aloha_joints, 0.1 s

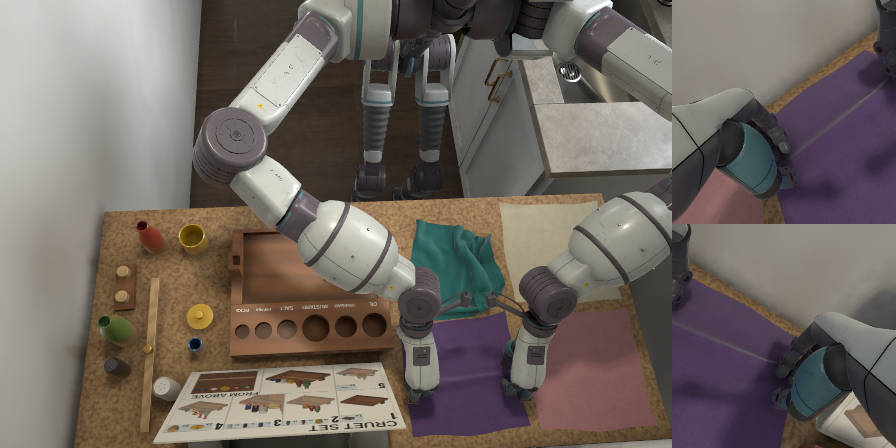R joints -52 146 64 99 57 -56 82, 827 -83 25, 0 1 -100, 100 -2 0, 17, tips 22 41 152, 30 79 154, 6 80 154. L joints 133 35 -123 99 60 -51 79, 828 120 24, -1 0 -100, -100 1 1, 23, tips 21 -37 153, 30 -81 155, 6 -79 155. Torso joints 439. Base. Camera 992 -303 1214, -40 4 -91, 3 100 3
[2.318, 0.613, -2.153, 1.727, 1.041, -0.885, 1.387, 0.19, 0.021, -0.037, 0.153, 0.030, -0.081, 0.155, 0.006, -0.079, 0.155, -0.910, 2.549, 1.114, 1.724, 0.988, -0.981, 1.426, 0.15, 0.022, 0.041, 0.152, 0.030, 0.079, 0.154, 0.006, 0.080, 0.154, 0.439, 0.000, 0.000, 0.000]

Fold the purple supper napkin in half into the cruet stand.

[2.323, 0.615, -2.150, 1.728, 1.048, -0.889, 1.381, 0.36, 0.021, -0.026, 0.153, 0.030, -0.092, 0.155, 0.006, -0.090, 0.155, -0.904, 2.549, 1.115, 1.725, 0.996, -0.984, 1.421, 0.52, 0.021, 0.015, 0.153, 0.030, 0.100, 0.155, 0.006, 0.098, 0.154, 0.439, 0.000, 0.000, 0.000]
